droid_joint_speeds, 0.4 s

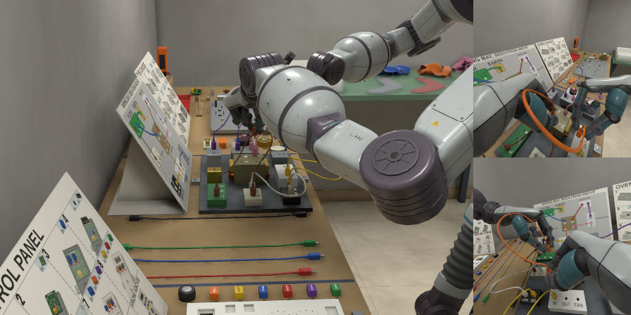R joints -9 66 -9 131 46 -29 69, 476 -231 157, 10 70 -71, 99 -13 1, 0, tips 22 44 153, 24 71 156, 9 55 82. L joints 58 23 -64 105 61 -56 36, 551 -204 182, -32 -41 -85, -75 66 -3, 0, tips 21 -46 153, 24 -72 155, 9 -56 78. Torso joints 560. Base. Camera 658 1147 582, -4 -94 -34, -100 5 0

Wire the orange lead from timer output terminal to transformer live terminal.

[-0.24, -0.13, -0.01, -0.21, -0.15, 0.26, -0.10, 1.00, 0.000, 0.008, -0.002, 0.002, -0.011, -0.003, 0.000, 0.000, -0.004, -0.05, -0.18, -0.12, -0.36, 0.25, 0.12, -0.54, 1.00, 0.000, 0.000, 0.000, 0.000, 0.000, 0.000, 0.000, 0.000, 0.000, 0.000, 0.000, 0.000, 0.000]
